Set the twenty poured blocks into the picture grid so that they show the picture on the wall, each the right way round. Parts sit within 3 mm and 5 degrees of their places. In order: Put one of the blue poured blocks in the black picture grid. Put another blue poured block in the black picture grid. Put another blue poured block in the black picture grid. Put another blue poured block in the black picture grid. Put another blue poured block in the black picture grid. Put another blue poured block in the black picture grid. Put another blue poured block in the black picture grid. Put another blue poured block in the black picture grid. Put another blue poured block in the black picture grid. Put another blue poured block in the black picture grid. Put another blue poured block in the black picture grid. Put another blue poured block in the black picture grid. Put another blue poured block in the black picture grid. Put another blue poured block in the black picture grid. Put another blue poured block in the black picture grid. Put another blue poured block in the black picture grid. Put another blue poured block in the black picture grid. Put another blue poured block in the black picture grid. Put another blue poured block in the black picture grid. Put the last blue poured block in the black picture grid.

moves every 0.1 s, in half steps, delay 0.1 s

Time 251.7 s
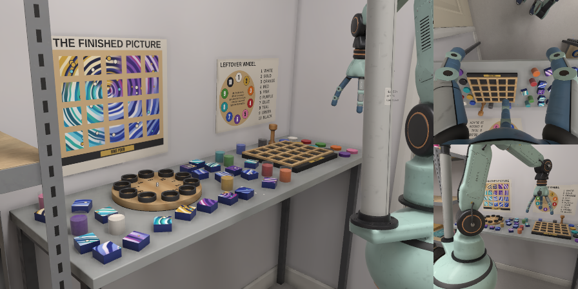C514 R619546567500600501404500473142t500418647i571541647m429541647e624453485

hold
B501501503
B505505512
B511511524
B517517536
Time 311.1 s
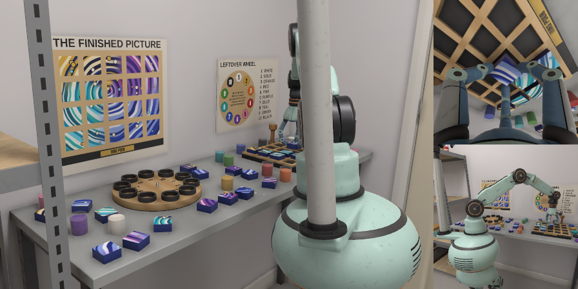C514 R583595631500600500451500413049t500467646i528516646m472516646e570496554

hold
hold
hold
R502506500t500507498i490496498m510494497
R502512500t500511496i485493495m515491494
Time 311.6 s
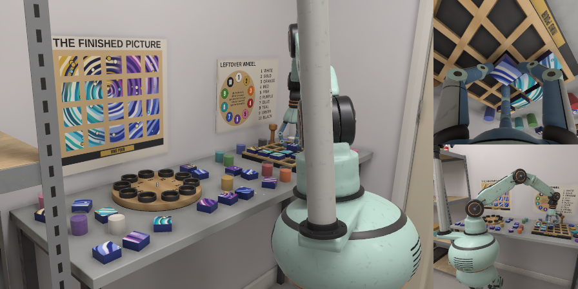C514 R583596631500600500451500413049t500468646i528516646m472516646e570496554

R502514500m516491494
R500514500
R500514500
R500512500t500508498i489495497m512493496
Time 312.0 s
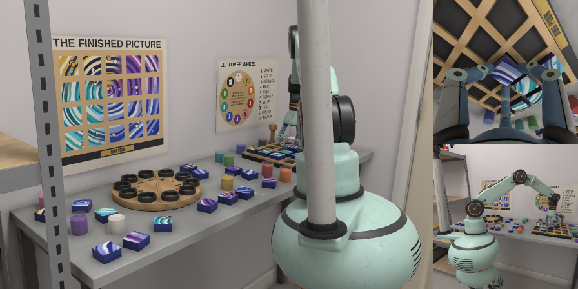C514 R583599631500600500451500413047t500469645i527516646m472516646e570497555

R500508500t500502499i496498499m504498499
R500508500t500498500i501500500m499500500
Rt500497500i502501500m498501500
hold
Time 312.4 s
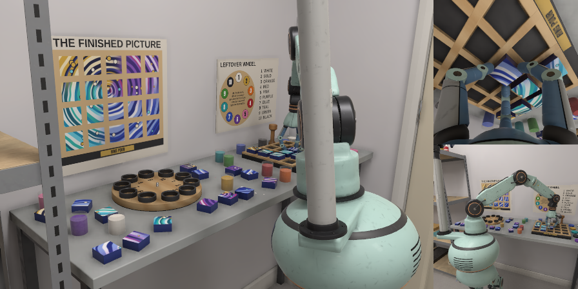C514 R583600631500600500451500413051t500467645i529516646m471517646e570498555

R500500500
hold
R500498500
R500484500t500501500
R498468498t500498500i502501500m497501500
R490462490i503502500
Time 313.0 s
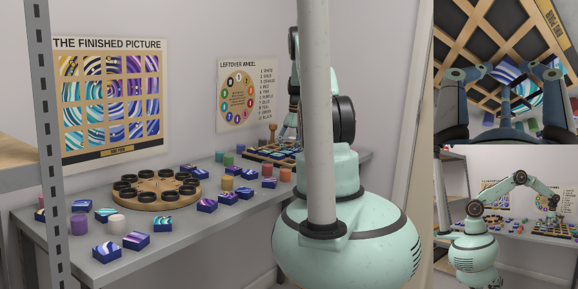C514 R583598631500600500451500413053t500466645i530517646m470517646e570496554

R480466477500502500500t500496501i503502500m497502500
R459480457500506500500
R440492438498508500500t500498501
R422498421498508500500i501501500
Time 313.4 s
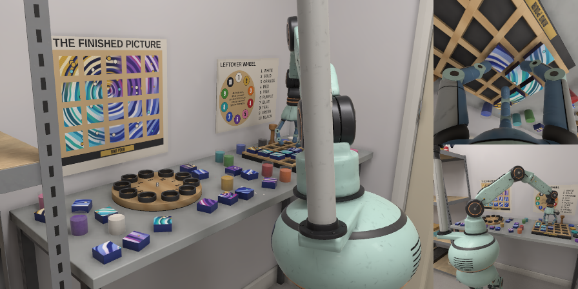C514 R577592624500600501448500415060t500462646i533519646m466519646e565486548

R413500413500508500500t500499500
R409498407500510500500
R409498407498510500500
R410500409498510500500
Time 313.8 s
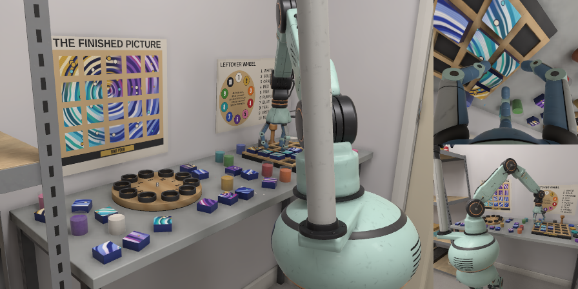C514 R558592605500600501442501418062t500461646i533519646m466519646e554474535

R410500409498508500500
R410498409498508500500
R410498409498510500500
R412500409498510500500
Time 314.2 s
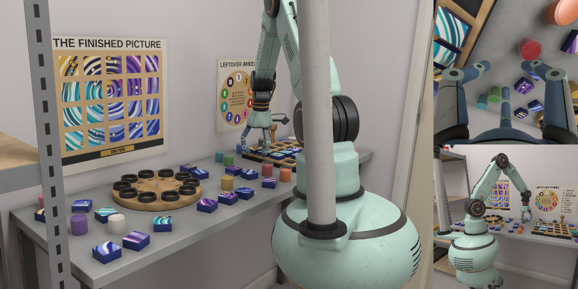C514 R538592585500600501437501422062t500461646i533519646m466519646e545467523

R412500409498508500500
R410500411498508500500
R408500409498510502500
R410500409498510502500
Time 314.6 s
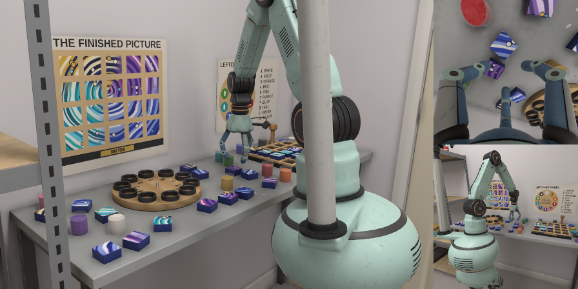C514 R518592565501600501432501427062t500461646i533519646m466519646e538463512

R410500411498508500500
R408500411498508500500
R410500409498510500500
R410500409498510502500
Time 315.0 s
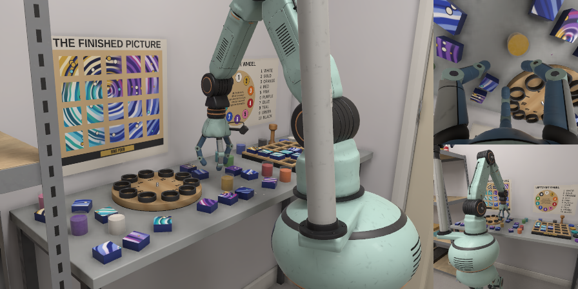C514 R501592548501600501428501431062t500461646i533519646m466519646e534462505

R408500409498508502500
R406500410498508500500
R406500412498510500500
R406500410498510502500
